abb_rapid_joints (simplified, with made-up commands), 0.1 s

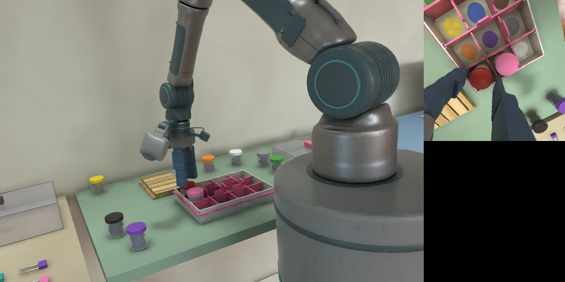R joints -14 43 111 13 29 -37, 508 144 73, -7 9 -99, -63 77 12, 53. Torso joints 207. Base. Camera -428 563 482, 84 -47 -28, -51 -85 -10
MoveAbsJ [-13.7,43.4,110.7,13.0,29.2,-37.0], v10, fine, tool0;
g_MoveTo 53.5;
Set_torso [206.9];
Set_base [0.0,0.0,0.0];

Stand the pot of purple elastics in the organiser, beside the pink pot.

MoveAbsJ [-16.6,40.8,112.4,13.0,29.8,-34.0], v150, fine, tool0;
